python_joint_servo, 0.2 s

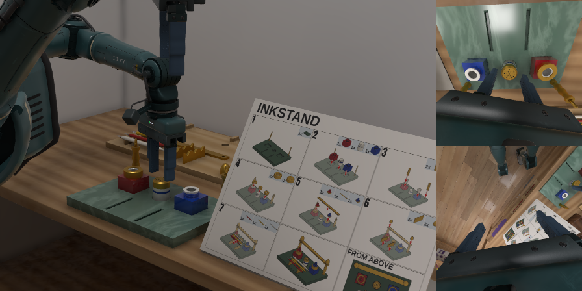R joints 147 33 -106 103 -41 97 -114, 332 -117 401, 0 0 -100, 0 100 0, 110. L joints 82 70 -90 125 -96 85 -98, 359 275 83, 0 0 -100, -43 90 0, 51. Torso joints 379. Base. Camera 213 -1132 613, 17 93 -32, 98 -17 3
right.servo_j([2.561, 0.582, -1.842, 1.803, -0.716, 1.698, -1.981])
right.gripper.move(0.110)
left.servo_j([1.438, 1.214, -1.577, 2.186, -1.683, 1.488, -1.714])
left.gripper.move(0.051)
torso.move(0.379)
base.move(0.000, 0.000, 0.000)

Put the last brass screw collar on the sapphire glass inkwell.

right.servo_j([2.561, 0.582, -1.843, 1.804, -0.716, 1.698, -1.980])
left.servo_j([1.454, 1.226, -1.563, 2.189, -1.664, 1.513, -1.695])
left.gripper.move(0.056)
